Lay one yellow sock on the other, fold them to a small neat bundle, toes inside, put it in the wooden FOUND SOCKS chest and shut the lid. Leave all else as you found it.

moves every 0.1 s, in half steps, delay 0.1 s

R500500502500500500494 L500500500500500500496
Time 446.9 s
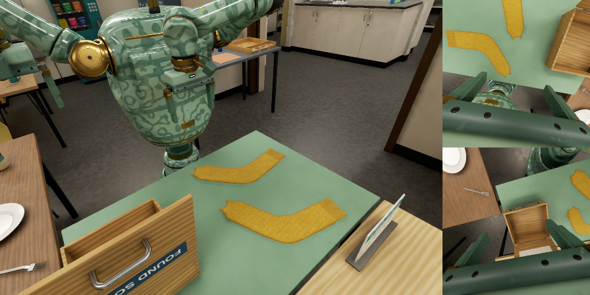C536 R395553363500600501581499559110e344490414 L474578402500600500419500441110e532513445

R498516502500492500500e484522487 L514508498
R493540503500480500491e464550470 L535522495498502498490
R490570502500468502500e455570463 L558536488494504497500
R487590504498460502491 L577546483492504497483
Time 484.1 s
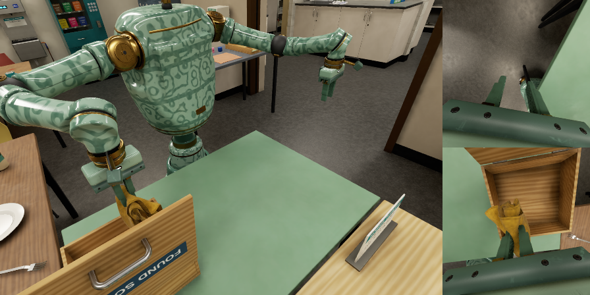C536 R438606348500600500426500433011e372547380 L601610479500600500428500431040e562570538

hold
hold
hold
hold
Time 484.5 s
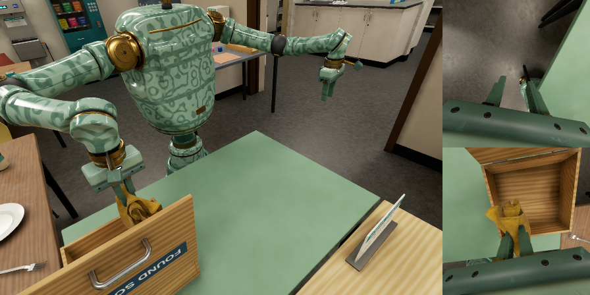C536 R438606348500600500426500433011e372547380 L601610479500600500428500431040e562570538

hold
hold
hold
hold
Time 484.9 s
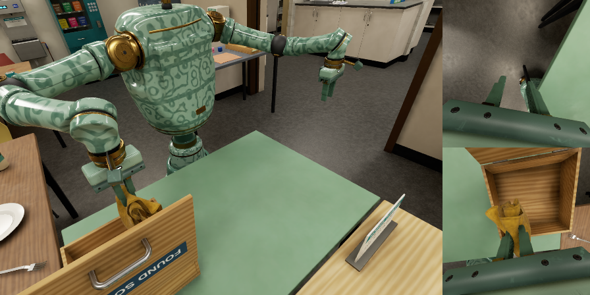C536 R438606348500600500426500433011e372547380 L601610479500600500428500431040e562570538

hold
hold
hold
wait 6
R500524500
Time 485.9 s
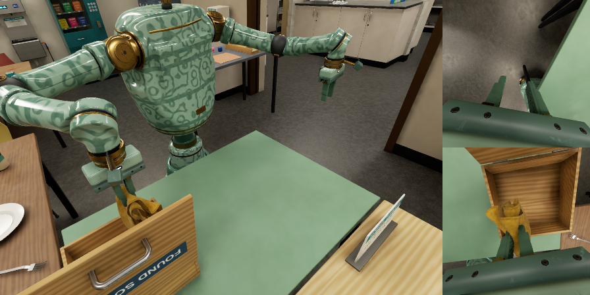C536 R438606348500600500426500433011e372548380 L601610479500600500428500431040e562570538

R500552498
R501574496e510552499
R501582494e510562503
R501588494e509560505
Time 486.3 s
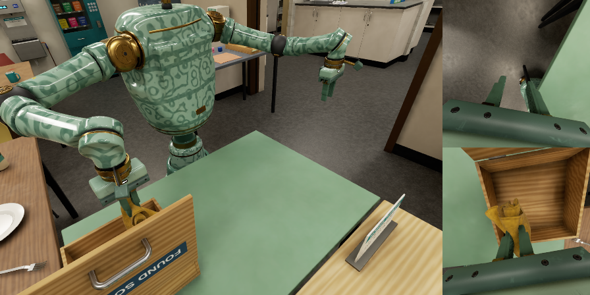C536 R438620347500600500426500433011e374557380 L601610479500600500428500431040e562570538

R501584494498500502500e513558506
R492576489495500503500
R483566481493500507500
R470554473490500511500
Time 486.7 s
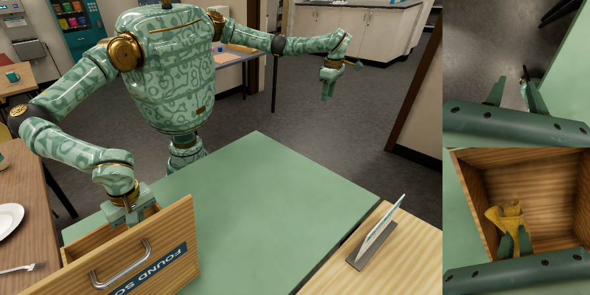C536 R436636345498600498426497433011e376567382 L601610479500600500428500431040e562570538

R461546466488500514500
R461540466488498512500
R466538473490498511500
R469538475491500509500
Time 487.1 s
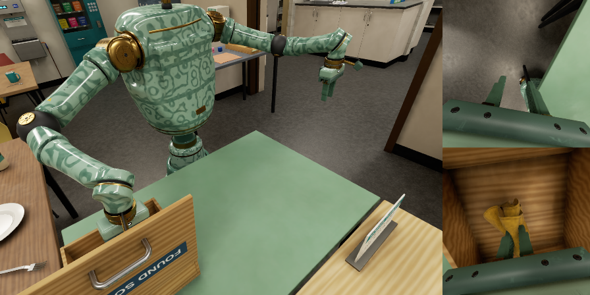C536 R429645338490599491427486433011e377572383 L601610479500600500428500431040e562570538

R471536476493500507500
R473534478493500505500
R477530478493500505515
R480518485
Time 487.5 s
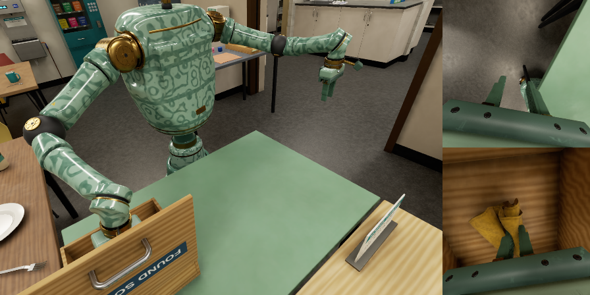C536 R424653333486598487427480434018e378576384 L601610479500600500428500431040e562570538

R486506488498500502534
R487500490
R489496492
R491474493502500498500
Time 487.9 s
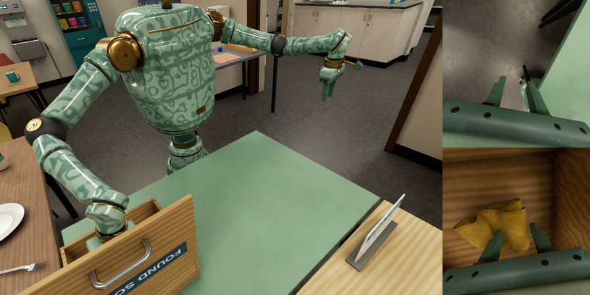C536 R421653331485598486428479434052e378575384 L601610479500600500428500431040e562570538

R497448495507500493500
R504420503510500489500
R510400512512500488500
R523394522512500486500
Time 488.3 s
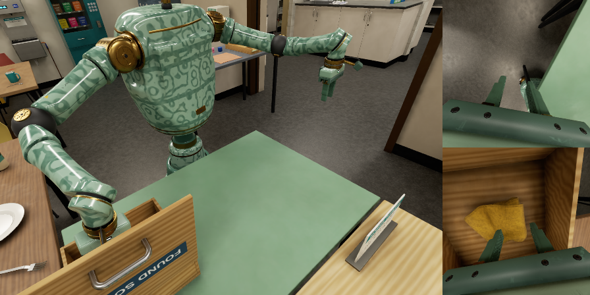C536 R421639331491599492427488433052e374564382 L601610479500600500428500431040e562570538

R532398529514500484500
R532398527514504484500
R528392516513510484496
R523390505509520481500
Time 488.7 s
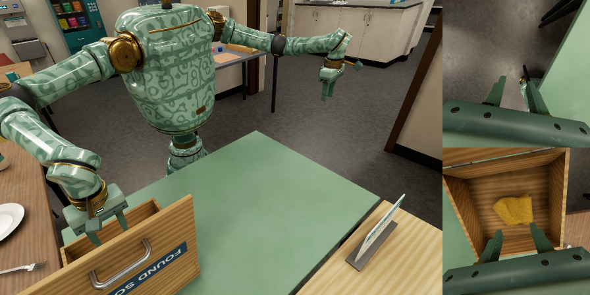C536 R427618336502600501424502435050e372547381 L601610479500600500428500431040e562570538

R525390496507532479494
R529394484503546480500e501426508
R530398476499556480497e502434510
R531404470495560481500
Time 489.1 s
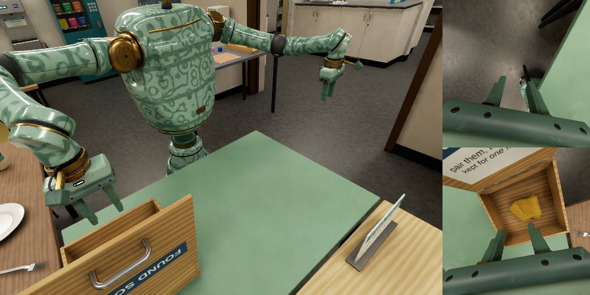C536 R433596333516599499409515461041e372530382 L601610479500600500428500431040e562570538

R531412468492560483496
R532420464490560484500
R530428460488560486496
R531434456488560488500
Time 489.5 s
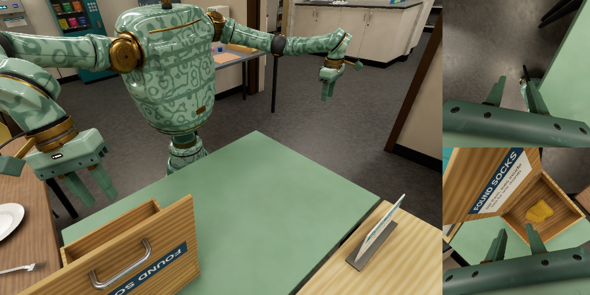C536 R440579325523596484403524502033e374519384 L601610479500600500428500431040e562570538

R531438454485562492500
R534444448485562494500
R539448443483562493497e581428502
R544462434482558495500e602440495
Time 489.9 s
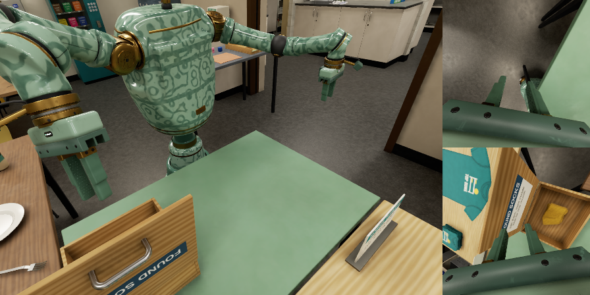C536 R447567315516592465414531541030e387505384 L601610479500600500428500431040e562570538

R552474425482554497500
R559490418486542498500
R558500420490528499500e598538464
R546504432492518499500e574552464
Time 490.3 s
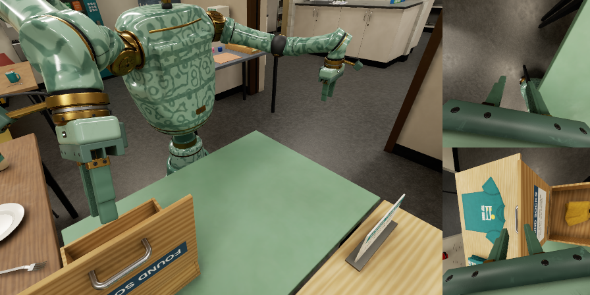C536 R459564299505588453430537562030e411503380 L602610479500600500428500431040e562570538

R530504450494512499500e554546474
R512500473496506499500
R501498490
hold
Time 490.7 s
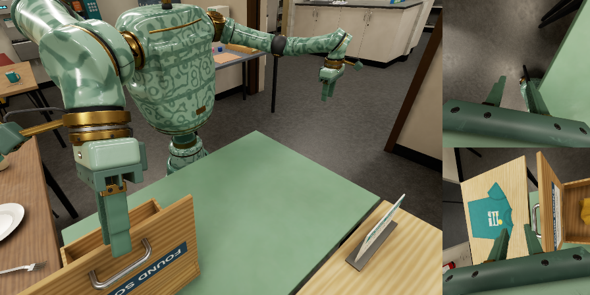C536 R463565292502587451434538565030e418510376 L602610479500600500428500431040e562570538

hold
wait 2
R498498502
R496498501
hold
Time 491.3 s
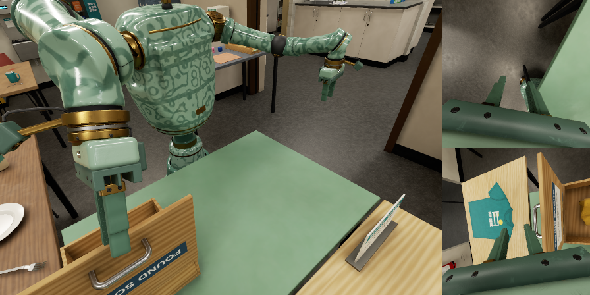C536 R463565292502587451434539565030e418509376 L601610479500600500428500431040e562570538

hold
hold
R494524499506502503500
R490546499511506508500
R485548504518508513500
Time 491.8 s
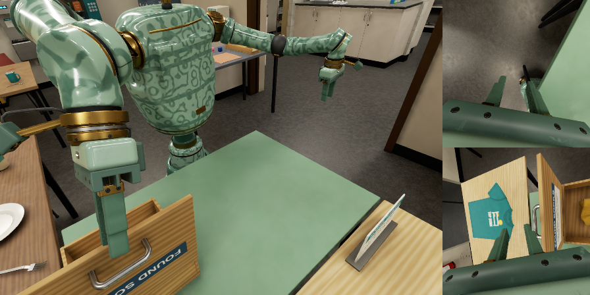C536 R462568292500588453434536566030e420512375 L601610479500600500428500431040e562570538

R479530517522508517500e528534488
R466514539523510520500e503520492
R456506554525512520500e490504499
R455504556529512520500e500506498
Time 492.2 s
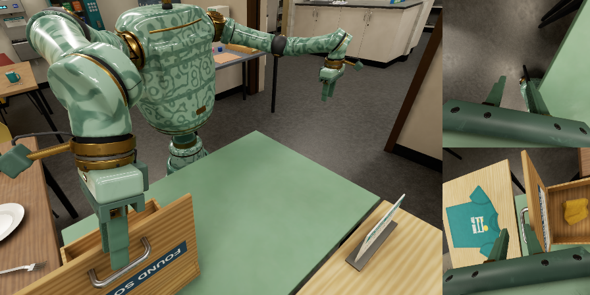C536 R457574296486593467436517575030e422516374 L602610479500600500428500431040e562570538

R465504547531512523500e525522496
R472508536529512522500e542536492
R479512531527510520500e550542493
R484524524518508513500e525534494
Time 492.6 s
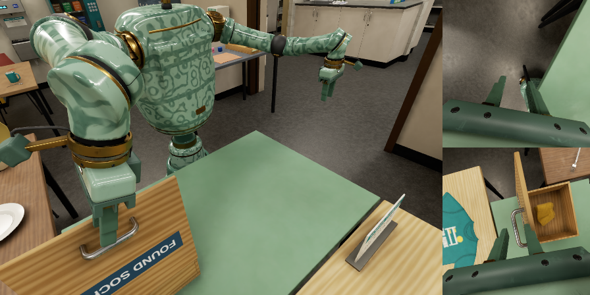C536 R450575305470595488442492581030e429522373 L602610479500600500428500431040e562570538

R489538517509504507500e499526494
R491544509
R495542505
R500526502
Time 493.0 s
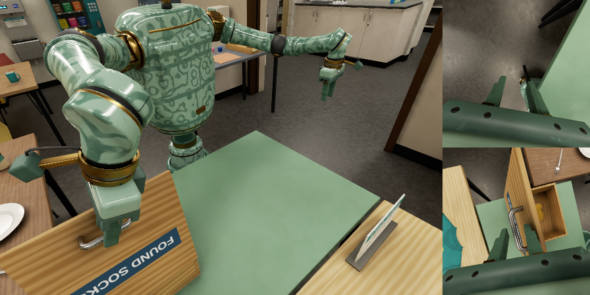C536 R448582308465594495444483581030e428526371 L601610479500600500428500431040e562570538

hold
hold
R500498502500500500469
hold
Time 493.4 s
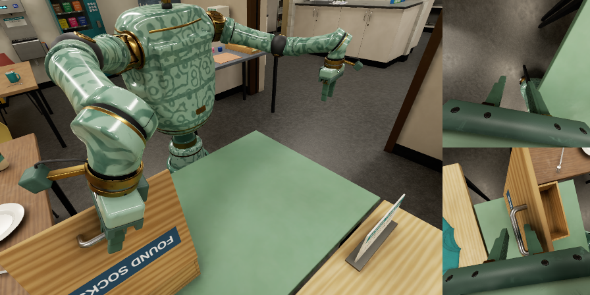C536 R448585308465594495444484582030e428527371 L601610479500600500428500431040e562570538

hold
hold
hold
hold
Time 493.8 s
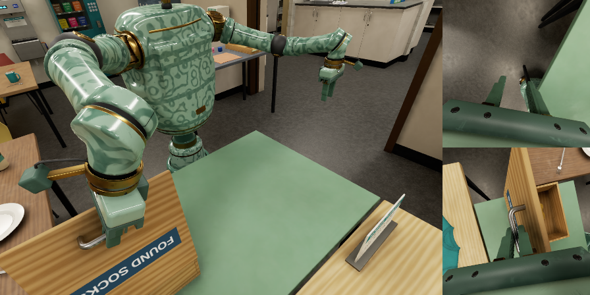C536 R448585308465594495443483580010e427527371 L601610479500600500428500431040e562570538

R483494520498504498500
R464492541494502497500
R446496565493502495500
R436504578493502493500
